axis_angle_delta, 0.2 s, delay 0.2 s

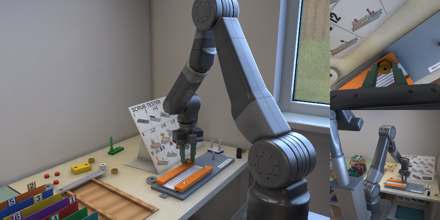R 458 -201 52, -1 0 -100, -52 -86 0, 32. Base. Camera -115 690 508, 59 -77 -24, -80 -61 -1

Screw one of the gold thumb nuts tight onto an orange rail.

position: 0.0 0.1 0.0; rotation: 0.07 0.12 -0.99 0.5; gripper: 2.2
base: 0.0 0.0 0.0
